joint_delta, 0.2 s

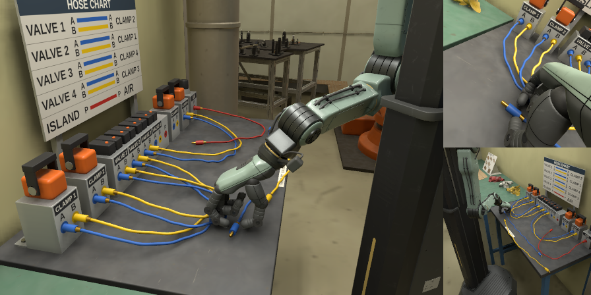R joints -109 -12 99 -25 -56 59, -3 406 5, -15 8 -99, 48 87 0, 12, tips 22 34 129, 24 78 131, 8 52 90, -13 49 80. Torso joints 830. Base. Camera -587 653 462, 86 -32 -39, -35 -94 0

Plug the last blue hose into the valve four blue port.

R502502480499520508501t500499500i501500500m500500500r500500500 B500500500
